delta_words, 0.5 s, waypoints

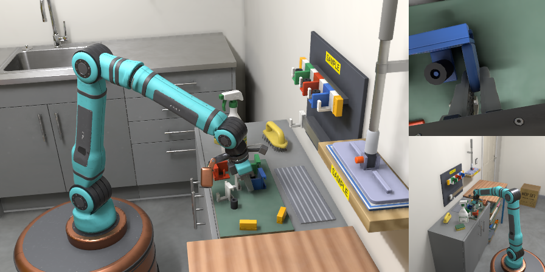R 110 901 1347, 26 96 5, 18 0 -98, 9. Base. Camera 1730, -2 46 89, 100 5 0

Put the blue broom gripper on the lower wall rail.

R right 3 up 28 away 5 tipaway 0 close 9 B500500500
